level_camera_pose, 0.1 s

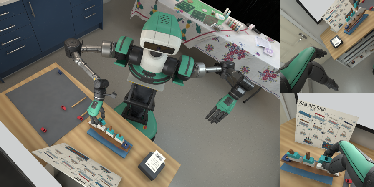R -64 937 439, 33 92 -20, -58 3 -81, 12, tips 15 33 124, 24 59 126, 6 61 125, -10 43 56, -22 41 51. L 557 782 472, 0 100 0, 70 -1 72, 96, tips 15 12 123, 21 -106 124, 4 -106 125, -13 -107 122, -28 -104 102. Base. Camera 1146, 14 81 57, 98 -17 0
R484734360533592480442503419012t500500500i500500500m500500500r500500500l500500500 L639696368500600500570499572096t500500500i500500500m500500500r500500500l500500500 B500500500

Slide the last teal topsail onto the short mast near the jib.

R484738360533592480442503419000t502515495i498491497m500495498
